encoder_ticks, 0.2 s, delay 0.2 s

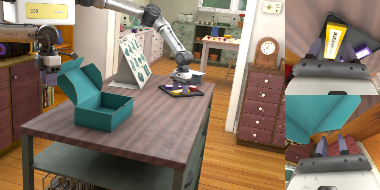R joints 63 41 -78 107 69 -90 -31, 485 -177 1032, 0 0 -100, 100 8 0, 30. L joints 64 66 -102 66 95 -53 -89, 461 593 892, -1 0 -100, -100 -1 1, 62. Torso joints 488. Base. Camera 1555 -657 1371, -71 63 -31, 64 76 8
2770,2512,1159,3260,2838,1026,1698,30,2774,2793,886,2799,3130,1444,1032,62,488,0,0,2048

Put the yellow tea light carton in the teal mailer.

2770,2512,1159,3260,2838,1026,1698,30,2768,2789,887,2791,3132,1449,1028,62,488,0,0,2048
